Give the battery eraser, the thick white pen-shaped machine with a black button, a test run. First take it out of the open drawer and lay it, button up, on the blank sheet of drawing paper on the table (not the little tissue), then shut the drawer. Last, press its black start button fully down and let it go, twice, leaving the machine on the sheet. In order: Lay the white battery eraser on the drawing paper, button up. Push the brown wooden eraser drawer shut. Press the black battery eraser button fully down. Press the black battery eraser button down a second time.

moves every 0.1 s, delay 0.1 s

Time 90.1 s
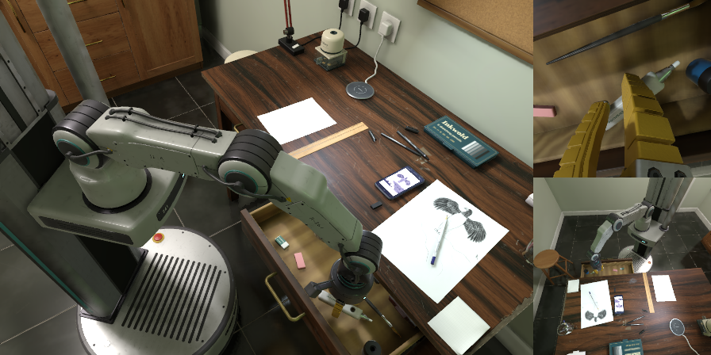C550 R543704331500600500550500413034e494604350

hold
R500498499
R500493499
R500486500
R500473500
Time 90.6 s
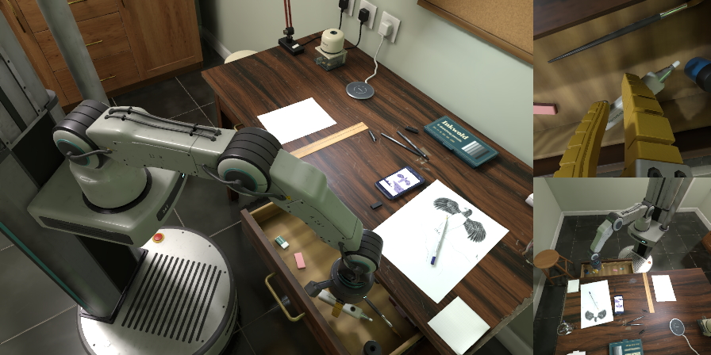C550 R543703330500600500550500413033e493603350

R499461501
R499453504500499500500
R498452511500498500500
R496458524500495500500
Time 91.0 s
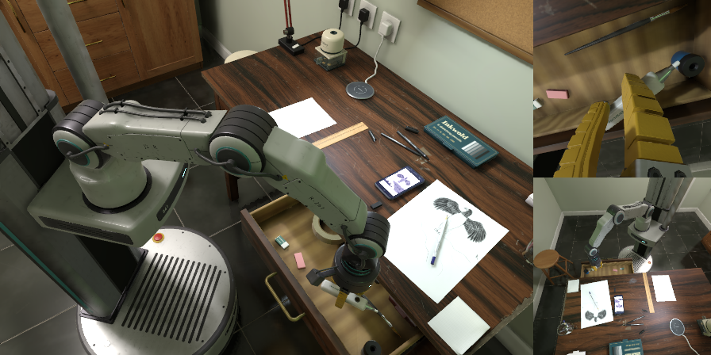C550 R543688331500600500550500413033e491591352

R493468536500492501500
R492481545500490501500
R492492550500489501500
R492498552500489500500
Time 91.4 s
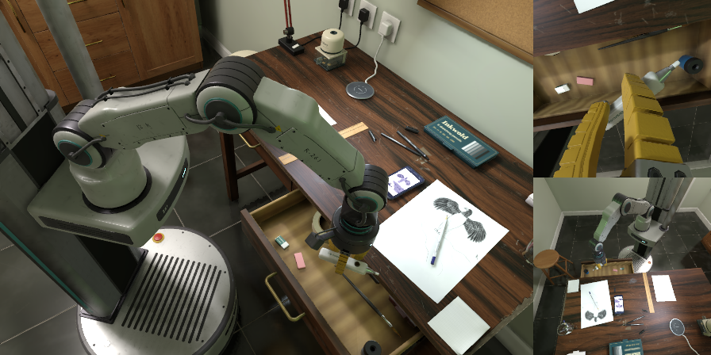C550 R541674346500600500559500419033e488576361

R492499552500489500500
R492499552500489500500
R492500552500489500500
R492500551500489500500
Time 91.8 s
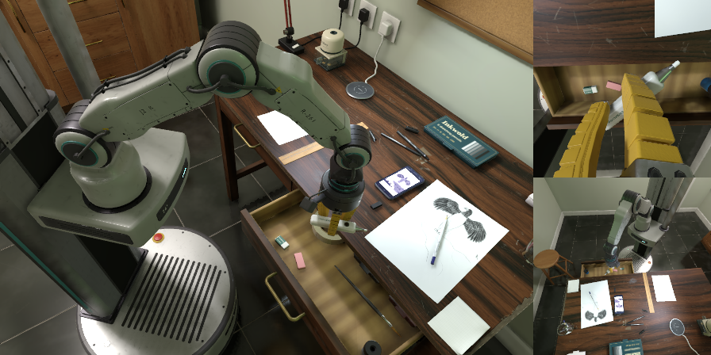C550 R539673369500600500572500431033e487571374

R492500551500489501500
R492499551500489500500
R492499552500489500500
R492499551500489500500
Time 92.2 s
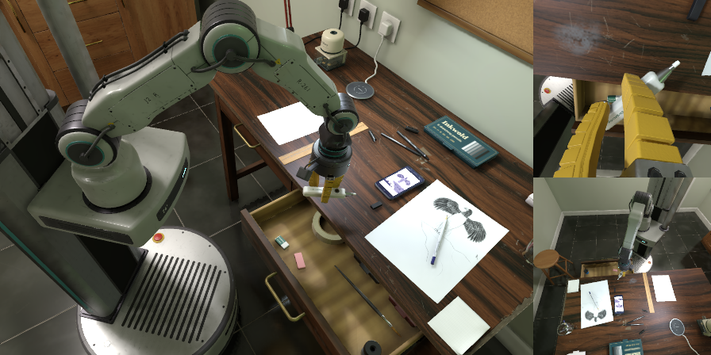C550 R536673392500600500583500444033e486569387

R492500551500488500500
R492499551500488500500
R491499551500489500500
R492500551500489500500
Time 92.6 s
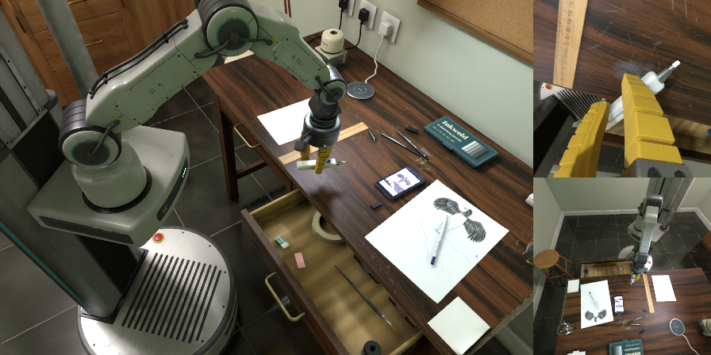C550 R533673416500600500591500459033e484570401

R492500551500489500500
R492499551501489499500
R491499551501489499500
R492499552500489500500
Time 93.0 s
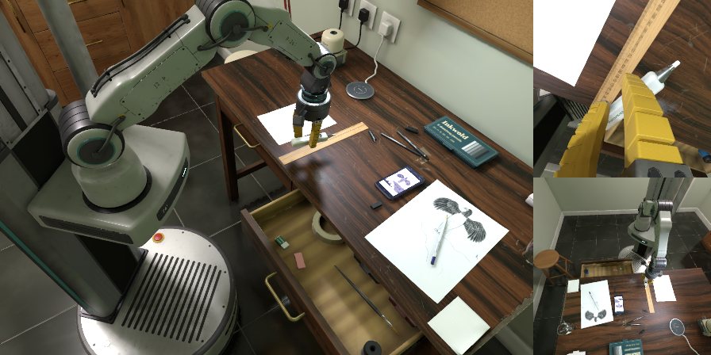C550 R531673439500600500597500475033e482574414

R492500552500489500500
R492502550500489500500
R493505547501489500500
R495513537501492499500
